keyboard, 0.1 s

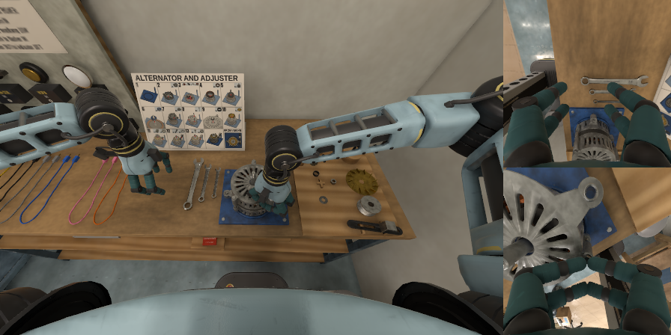R 49 467 203, -4 100 -7, 82 -1 -57, 0, tips 19 -8 108, 19 8 109, -19 5 107, -19 -5 107. L -258 414 253, 0 100 0, 1 0 100, 55, tips 19 35 132, 19 -36 131, -19 -35 131, -19 35 131. Base. Head 0 54. Camera 577, 0 81 58, 100 0 0

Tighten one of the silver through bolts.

R> a1 e1 x1 L> x1
